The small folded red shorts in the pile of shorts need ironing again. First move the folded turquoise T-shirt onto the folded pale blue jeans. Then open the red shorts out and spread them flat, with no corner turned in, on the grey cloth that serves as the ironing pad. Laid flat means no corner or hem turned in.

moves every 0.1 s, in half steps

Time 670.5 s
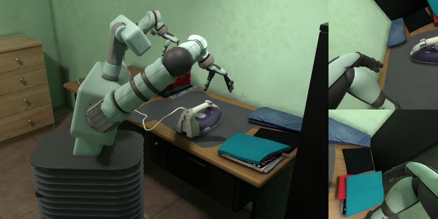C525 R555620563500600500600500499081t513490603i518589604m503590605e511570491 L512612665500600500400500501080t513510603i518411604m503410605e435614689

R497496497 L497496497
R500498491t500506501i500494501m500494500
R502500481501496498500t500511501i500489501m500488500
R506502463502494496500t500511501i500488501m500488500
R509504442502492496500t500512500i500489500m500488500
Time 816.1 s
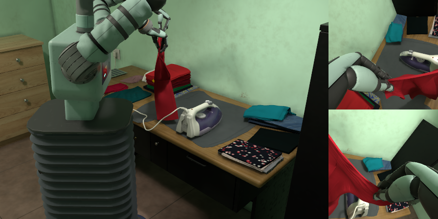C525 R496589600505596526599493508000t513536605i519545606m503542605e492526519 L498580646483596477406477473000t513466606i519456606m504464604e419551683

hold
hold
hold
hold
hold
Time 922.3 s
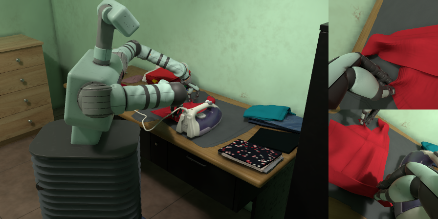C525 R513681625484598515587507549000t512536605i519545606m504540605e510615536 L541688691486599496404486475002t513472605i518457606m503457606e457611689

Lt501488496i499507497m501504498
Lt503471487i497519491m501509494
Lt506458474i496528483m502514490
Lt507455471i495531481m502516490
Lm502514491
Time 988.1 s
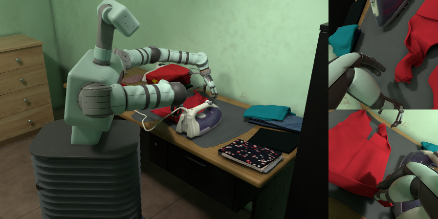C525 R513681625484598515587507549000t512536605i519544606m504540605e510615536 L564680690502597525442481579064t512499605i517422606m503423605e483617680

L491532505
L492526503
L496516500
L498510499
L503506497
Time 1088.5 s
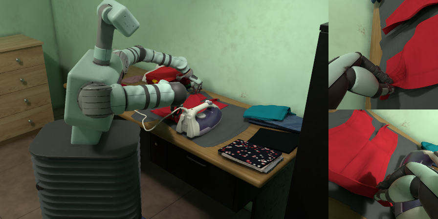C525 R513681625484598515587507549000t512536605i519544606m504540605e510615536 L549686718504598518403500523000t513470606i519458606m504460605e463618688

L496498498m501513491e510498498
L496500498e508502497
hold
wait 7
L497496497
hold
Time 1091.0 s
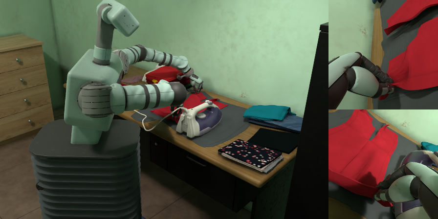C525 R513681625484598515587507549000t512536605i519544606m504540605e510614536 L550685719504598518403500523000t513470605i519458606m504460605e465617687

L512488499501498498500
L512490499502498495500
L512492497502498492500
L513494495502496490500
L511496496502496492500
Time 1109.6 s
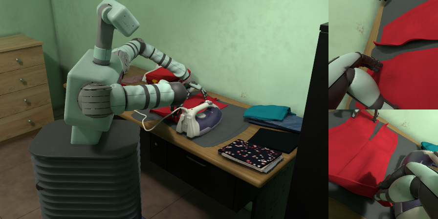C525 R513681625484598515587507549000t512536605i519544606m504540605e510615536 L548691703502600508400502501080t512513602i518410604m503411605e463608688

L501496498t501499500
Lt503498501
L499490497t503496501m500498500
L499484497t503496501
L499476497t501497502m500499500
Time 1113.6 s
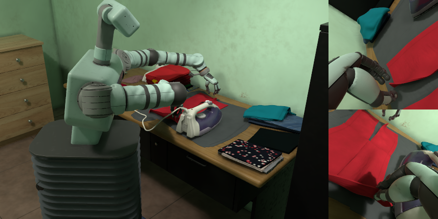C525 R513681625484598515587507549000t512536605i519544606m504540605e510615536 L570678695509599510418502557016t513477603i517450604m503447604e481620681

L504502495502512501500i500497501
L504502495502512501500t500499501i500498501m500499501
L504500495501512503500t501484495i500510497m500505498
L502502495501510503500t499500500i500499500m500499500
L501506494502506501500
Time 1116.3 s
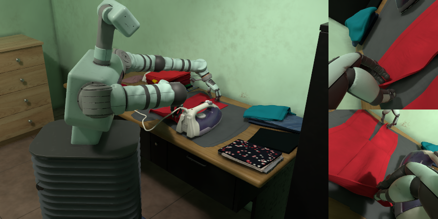C525 R513681625484598515587507549000t512536605i519544606m504540605e510615536 L572687694509599510425500566020t512477604i518445605m503444605e490627673

L497496497
hold
Lt500497500i500504500m500505500
Lt500497500i500504500m500505500
Li500504500m500505500
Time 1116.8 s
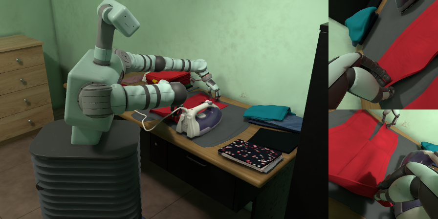C525 R513681625484598515587507549000t512536605i519544606m504540605e510615536 L572688694509599510425500566008t513472604i518450605m503451605e490627673

Ri495467479 Lt500497500i500504500m500505500
Lt500497500i500504500m500505500
Lt500497500i500505500m500505500
Lt500496501i500505500m500506500
Lt500495500i500506499m500506499
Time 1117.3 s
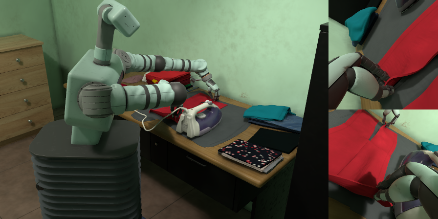C525 R513681625484598515587507549000t512536605i519544606m504540605e510615536 L572688694509599510425500566002t512471605i518455606m503457606e490627673

Lt500493500i500507498
Lt501486496i499510497m501506497
Lt504470486i497520491m502512493
Lt507456472i496529482m502518489
Lt508454469i496529481m502519488
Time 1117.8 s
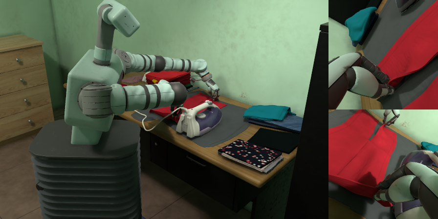C525 R513681625484598515587507549000t512536605i519544606m504540605e510615536 L572688694509599510425500566000t512470606i518460605m502458607e490627673

hold
L497496497
hold
hold
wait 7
L496494498
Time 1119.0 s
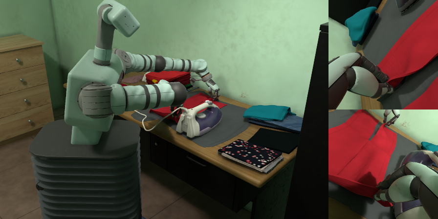C525 R513681625484598515587507549000t512536605i519544606m504540605e510615536 L572688694509599510425500566000t512468605i518461604m503458607e490627673

L498492499
L499486502
L500484504
L500486504502496501500
L500488504503492503500
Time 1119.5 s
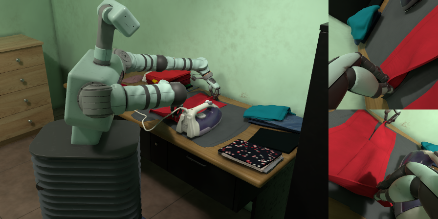C525 R513681625484598515587507549000t512536605i519544606m504540605e510615536 L573685696508599511423499564000t512468605i518461604m503458607e493626672

L501494507505486504500
L501496507506484505500
L499496506505488504500
L498496504503490503500
hold
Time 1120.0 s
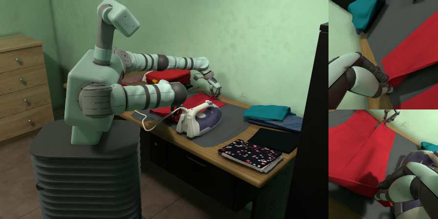C525 R513681625484598515587507549000t512536605i519544606m504540605e510615536 L574686699502599515417493555000t512468605i518461605m503458607e494625671

hold
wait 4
L496496494
L497498492
L498500490
L501500489
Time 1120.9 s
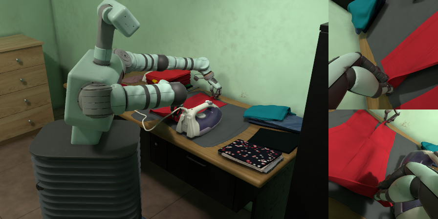C525 R513681625484598515587507549000t512536605i519544606m504540605e510615536 L575686698502599515417493555000t512468605i518461605m503458607e494625671

L501498489
L498498490
hold
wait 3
L495494498t507459473i497525483m502518488
Lt504474487i499510494m501505495
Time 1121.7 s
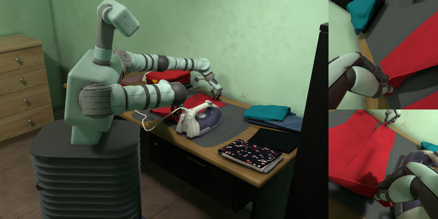C525 R513681625484598515587507549000t512536605i519544606m504540605e510615536 L575687697502599515417493555000t512468605i518461605m503458607e495625670

L492494498t501504498i500484502m500484499
L490494498t501522500i501474501m500476499
L488494497t501526499i502476499m500478498
L490494498t500522501i501480499m500482499
L490492498t500510499i500491499m500492499
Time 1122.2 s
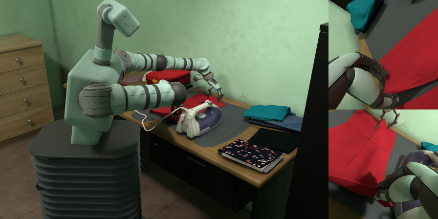C525 R513681625484598515587507549000t512536605i519544606m504540605e510615536 L574687698502599515417493555043t513489604i518434605m504434605e492625672

L489492499t500502500
L488494501
L488494501
L488494503
L485496504
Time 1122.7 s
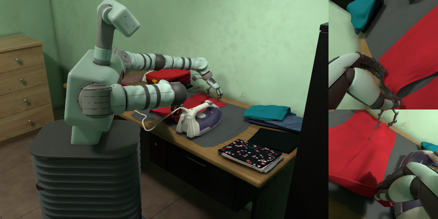C525 R513681625484598515587507549000t512536605i519544606m504540605e510615536 L572686699502599515417493555048t513491604i518430605m504430605e490625674

L484496506
L486496507
Ri495467479 L486496507
L484496506
L484494506
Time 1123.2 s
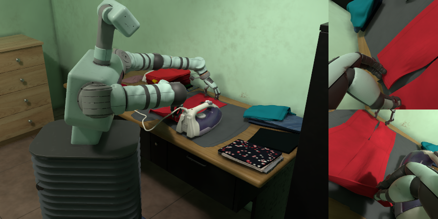C525 R513681625484598515587507549000t512536605i519544606m504540605e510615536 L569687702502599515417493555048t513491604i518430605m504430605e487625676

L487490505
L490480502
L491470500
L492466498500498500500e498480508
L493466497500496500500
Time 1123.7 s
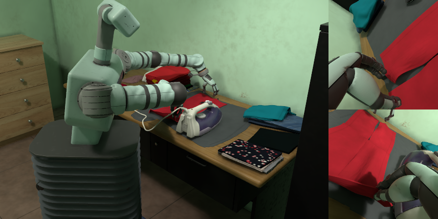C525 R513681625484598515587507549000t512536605i519544606m504540605e510614536 L567682703502599515417493555048t513491604i518430605m504430605e484621678

L491468496499486497500
L489474495497476497500
L487476494495470496500
L486478492496468494500
L486478492496466494500
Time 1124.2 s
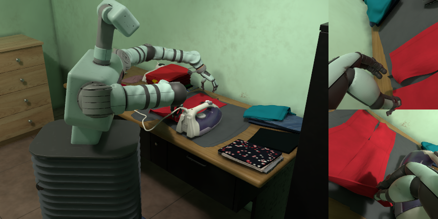C525 R513681625484598515587507549000t512536605i519544606m504540605e510614536 L564676702502599513406497535048t513491604i518430605m504430605e475614684

L486476492496466494500
L486478492496466494500
L486480492495468496500
L488482492497474497500
L492484494497480497500
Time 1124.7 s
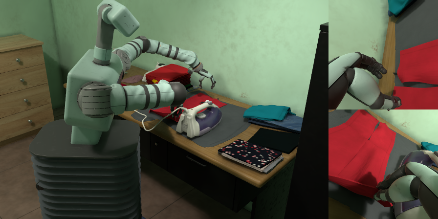C525 R513681625484598515587507549000t512536605i519544606m504540605e510615536 L561671700503599511400502505048t513491604i518430605m504430605e468604687

hold
hold
L497496497
hold
hold
L498502495498492499500t500505500i500496500m500495500
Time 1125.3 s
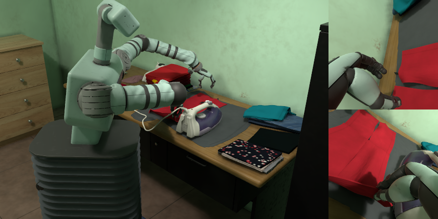C525 R513681625484598515587507549000t512536605i519544606m504540605e510614536 L561670700503599510400503501048t513491604i518430605m504430605e468603687

L498512490496484498500t500507500i500493500m500493500
L499520484494476499500i500494500
L498526479494468499500
L499530478492466498500
L498528479492466498500
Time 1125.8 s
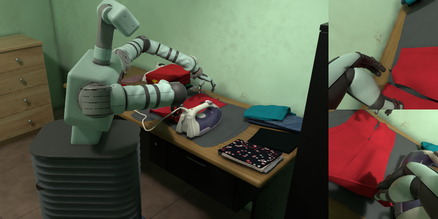C525 R513681625484598515587507549000t512536605i519544606m504540605e510614536 L561677696502600504403503477062t513498604i518424605m503423605e469605686

L497524483495472498500
L498522486495480498500
L497518492496488498500e511510496
L497514497
L499510497
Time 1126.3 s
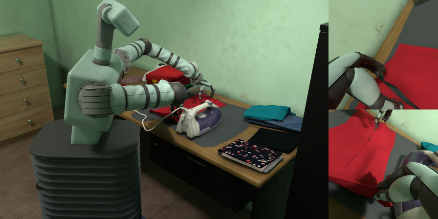C525 R513681625484598515587507549000t512536605i519544606m504540605e510614536 L561684694503600501408503461062t513498604i518424605m503423605e471608686

L496512498
L496512498
L499512497
L499510497
L497508497
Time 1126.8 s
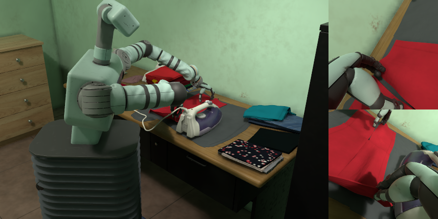C525 R513681625484598515587507549000t512536605i519544606m504540605e510614536 L561688694503600501408503462062t513498604i518424605m503423605e472610685

L496504498
L496500498
L496494498
L499486497
L499474497
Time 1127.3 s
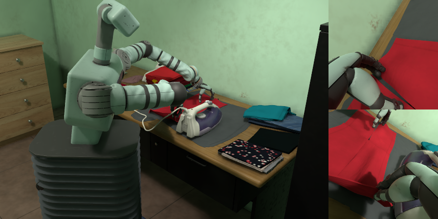C525 R513681625484598515587507549000t512536605i519544606m504540605e510614536 L561688694503600501408503461062t513498604i518423605m503423605e472611685

L496466498
L493462497500502500500
L488462497500504500500
L476458500499508502500
L462454500498510504500
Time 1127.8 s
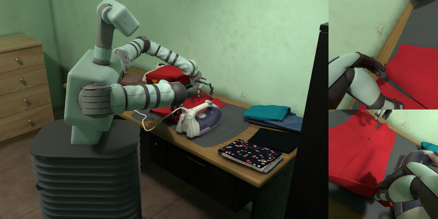C525 R513681625484598515587507549000t512536605i519544606m504540605e510614536 L559679694503600501407503464062t513498604i518423605m503423605e468604687

L454454499498512504500
L453456498498514504500
L461462498498512504500
L472472498499508502500
L486484498
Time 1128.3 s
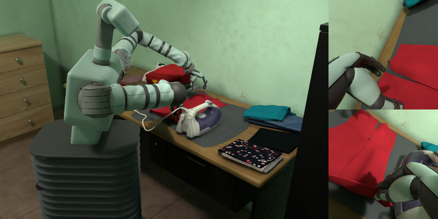C525 R513681625484598515587507549000t512536605i519544606m504540605e510614536 L548669694500600500403500475062t513498604i518423605m503423605e459592687

hold
hold
hold
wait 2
L498496499
hold
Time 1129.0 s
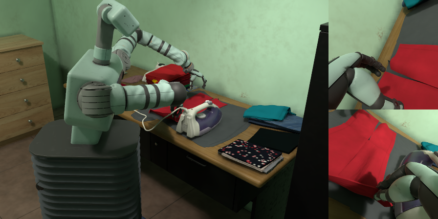C525 R513681625484598515587507549000t512536605i519544606m504540605e510614536 L548669694500600500403500475062t513498604i518423605m503423605e459591687

hold
Ri495467479
hold
L497498503502498501500
L494502513504494502500
L492506527507486503500
L489510543513478506500
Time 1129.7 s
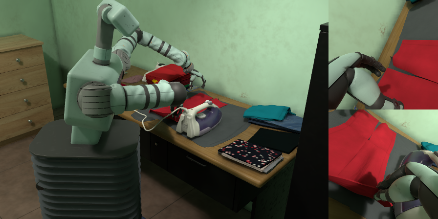C525 R513681625484598515587507549000t512536605i519544606m504540605e510614536 L547670698498600502405499470062t513498604i518423605m503423605e460592687

L489512552515474507500
L488512556515472507500
L488514556516472507500
L487518551516474507500
L489520548515476507500
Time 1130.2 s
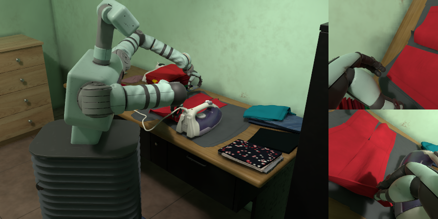C525 R513681625484598515587507549000t512536605i519544606m504540605e510614536 L544675714489598514416499446062t513498604i518423605m503423605e463597688

L492526542513480506500
L494530532510484507500
L494530523506486505500
L495526515505490502500
L497522507
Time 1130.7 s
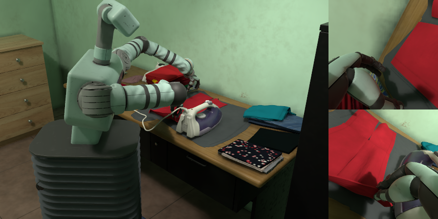C525 R513681625484598515587507549000t512536605i519544606m504540605e510614536 L543684723482596520425499434062t513498604i518423605m503423605e468606687

L497518501502498501500
L496516498
L497516497
L499514497
L499510497
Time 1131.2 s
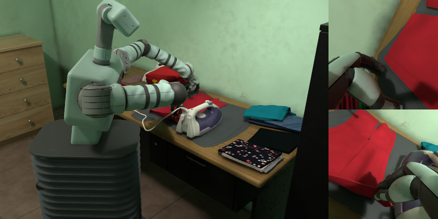C525 R513681625484598515587507549000t512536605i519544606m504540605e510614536 L543690723481596520425499434062t513498604i518423605m503423605e469610686

L498504499
L496498500
L490498502
L489498506
L489498506
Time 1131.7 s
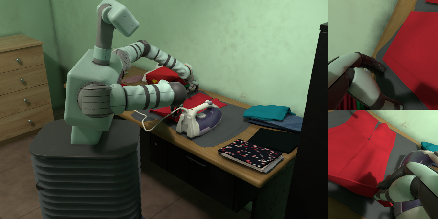C525 R513681625484598515587507549000t512536605i519544606m504540605e510614536 L542691724481596520425499434062t513498604i518423605m503423605e469610687

L489498506
L489498506
L489498504i500501501
L493498501500500500500
L496494500
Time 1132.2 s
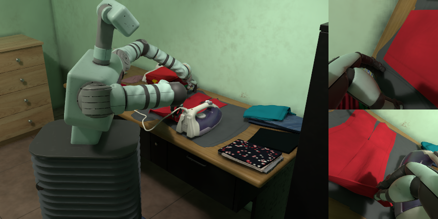C525 R513681625484598515587507549000t512536605i519544606m504540605e510614536 L540691726482596520425500434062t513498604i518423606m503423605e468609687

L496488498
L498480495
L499468493
L499462488498502499500i500500499
L500460480495506498500
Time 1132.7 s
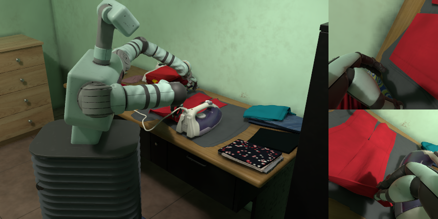C525 R513681625484598515587507549000t512536605i519544606m504540605e510614536 L540685725482596520425499434062t513498604i518424606m503423605e466605687

L497462468492512494500
L493462457488520492500i500499500
L492462450484526491500
L494462447483526490500
L495462445483526490500
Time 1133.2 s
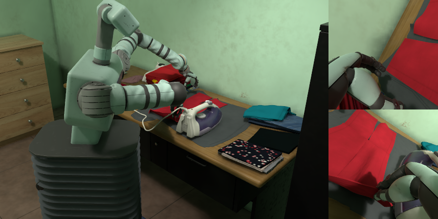C525 R513681625484598515587507549000t512536605i519544606m504540605e510614536 L539676713492599511414498450062t513498604i518423605m503423605e459594688

L492462446483526490500
L493468453484524491500
L494476464487518494500
L497484477491510496500
hold
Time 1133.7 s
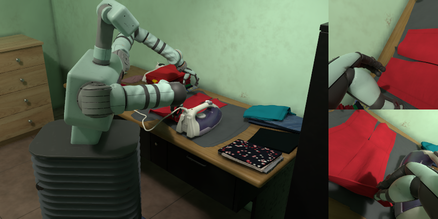C525 R513681625484598515587507549000t512536605i519544606m504540605e510614536 L538669703499600500406500466062t513498604i518423605m503423605e454586686

hold
hold
L510502493t500505500i500495500m500494500
L523508488t500509500i500491500m500491500
L538516484
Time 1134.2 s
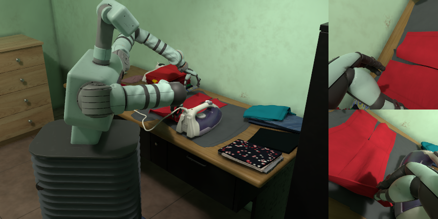C525 R513681625484598515587507549000t512536605i519544606m504540605e510614536 L541670701500600499406499467071t513503605i518418605m503419605e456588687

L550522481
L555524481500498500500
L556524479e550550497
L556522479503498499500e550546492
L553522480e549548489
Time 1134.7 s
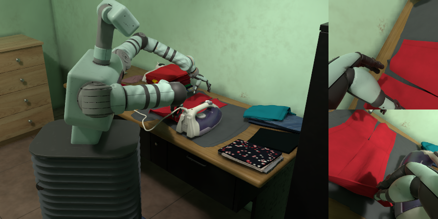C525 R513681625484598515587507549000t512536605i519544606m504540605e510615536 L556678697499600499406499465080t513507604i518414605m503415605e467602687

L545522483e543548489
L534518487
L517516492
L504510495
L497510497
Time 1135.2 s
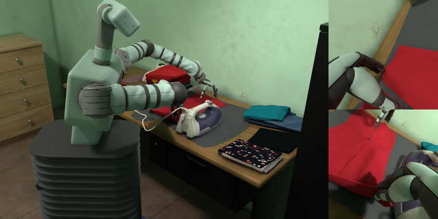C525 R513681625484598515587507549000t512536605i519544606m504540605e510614536 L564684694499600500406499465080t513507604i518414605m503415605e474610685

L496512498
Ri495467479 L498512499
L497512497
L496512498
L496510498
